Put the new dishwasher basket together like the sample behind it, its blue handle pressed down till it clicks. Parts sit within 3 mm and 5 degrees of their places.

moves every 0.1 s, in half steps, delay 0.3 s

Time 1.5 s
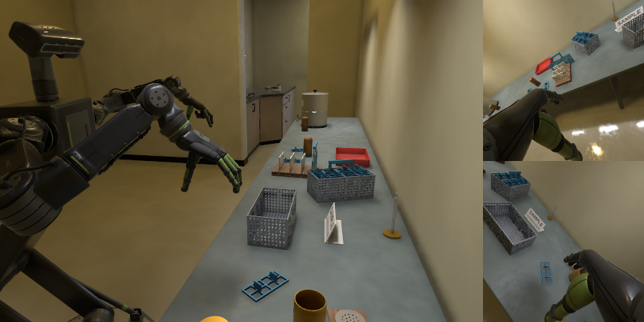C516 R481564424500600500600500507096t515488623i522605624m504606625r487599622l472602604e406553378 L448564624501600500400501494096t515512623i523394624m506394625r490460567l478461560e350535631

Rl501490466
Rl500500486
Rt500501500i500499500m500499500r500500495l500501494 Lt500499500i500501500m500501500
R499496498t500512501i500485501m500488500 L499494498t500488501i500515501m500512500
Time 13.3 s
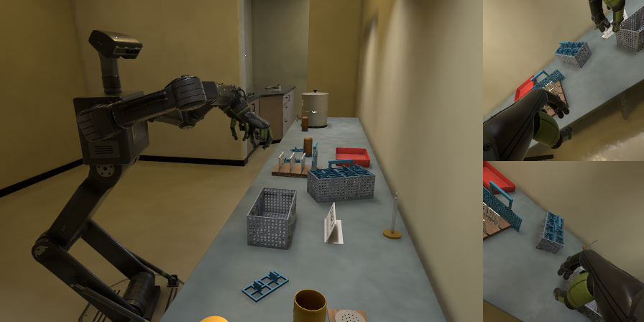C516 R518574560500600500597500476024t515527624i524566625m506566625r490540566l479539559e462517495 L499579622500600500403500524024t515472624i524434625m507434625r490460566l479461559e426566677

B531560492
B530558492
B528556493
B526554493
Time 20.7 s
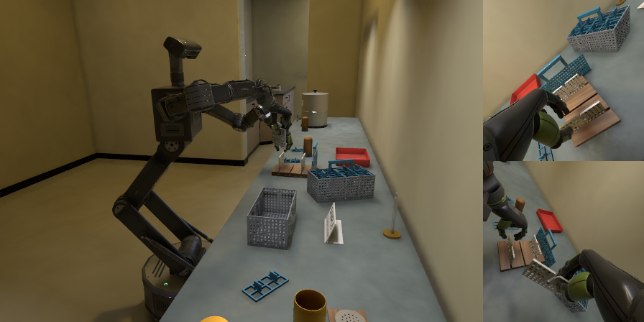C516 R539567586506600504590493542000t515539624i524553626m506554625r490542556l478542551e462523517 L549601644500600500405500532024t515472624i524434625m507434625r490460566l479461559e496580718

hold
hold
R497498502
hold
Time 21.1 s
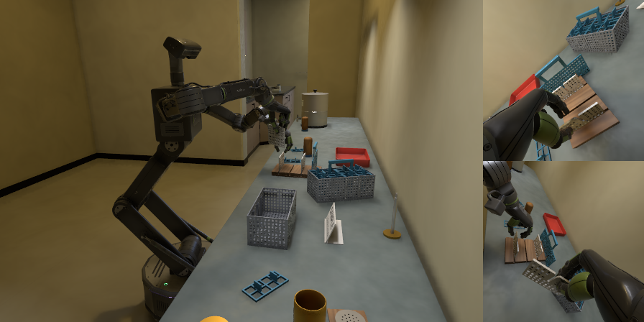C516 R537565581506600504586493550000t515539624i524553626m506554625r490542556l478542551e458525515 L549601643500600500405500532024t515472624i524434625m507434625r490460566l479461559e496581718

hold
R498496504
hold
R498498504
R498498504
hold
L498502501t500496500i500505500m500504500
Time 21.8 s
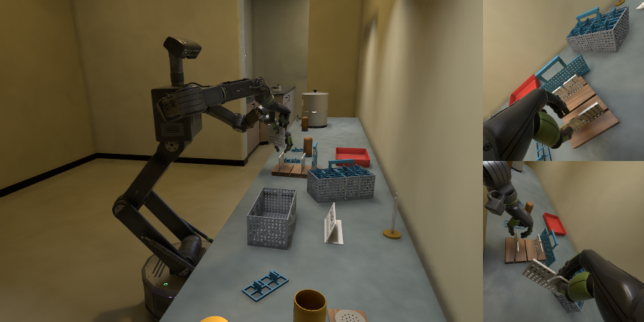C516 R537565581506600504586493550000t515539624i524553626m506554625r490542556l478542551e458525515 L549601643500600500405500532024t515472624i524434625m507434625r490460566l479461559e496581718

L500510500502498499500
L501518497i500505500m500505500
L499526498t500497500i500505500m500505500
L498528501i500505500m500505500
L498524504t500497500i500505500m500505500
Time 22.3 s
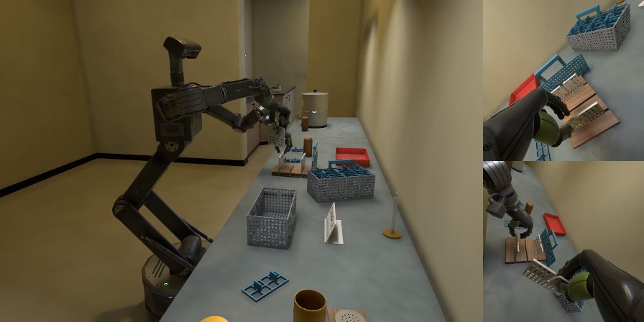C516 R537565581506600504586493550000t515539624i524553626m506554625r490542556l478542551e458525515 L549603643500600501405500531016t515469624i524438625m507437625r490460566l479461559e496581717

L498514504t500497500i500505500m500505500
L499506503t500497500i500505500m500505500
Lt500497501i500505500m500505500
Lt500497501
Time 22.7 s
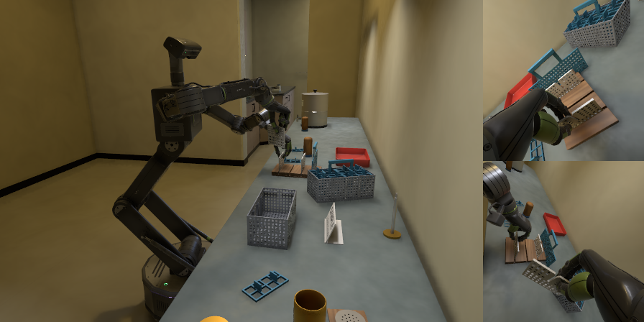C516 R537565581506600504586493550000t515539624i524553626m506554625r490542556l478542551e458525515 L549609642500600501405500532007t515466624i524444626m507444625r490460566l479461559e494584717

Lt500497499i499502499m500501499r500500499
Lt501491496i499504498m499503498r500500497l500500499
Lt501485494i498507497m499506497l500500497
Li498507497m499506497r500500497
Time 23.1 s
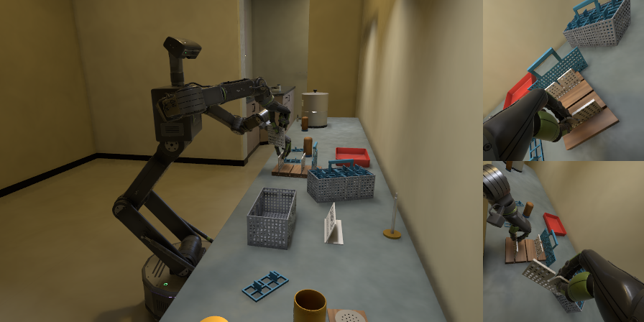C516 R537565581506600504586493550000t515539624i524553626m506554625r490542556l478542551e458525515 L549609643500600501405500531002t515465625i524448626m507448626r490460566l479461559e494584717

L497496502t501485495i498508497m499507497r500500497l501500497
L497490502r500500497
L498484501t502485495r500500497l501499498
R498496504500498500500 L498470501r500500497l500500498
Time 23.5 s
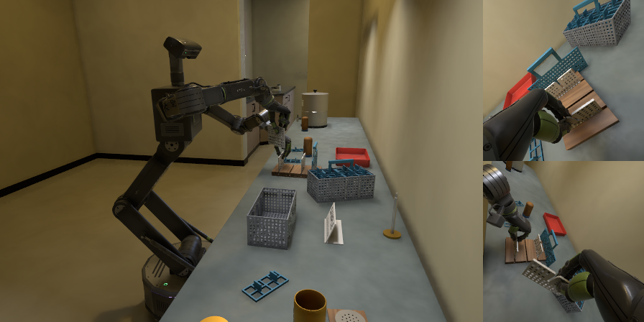C516 R537565581506600504586493550000t515539624i524553626m506554625r490542556l478542551e458525515 L549610643500600501405500531000t515463624i524449625m506448625r490460563l479461556e494584717

R498496504499492498500 L498454501
R498498504497484499500 L498440501r500499497l500500498
R499498505498472501500 L498434501e523466496
R500496507498464501500 L499424503498506501500
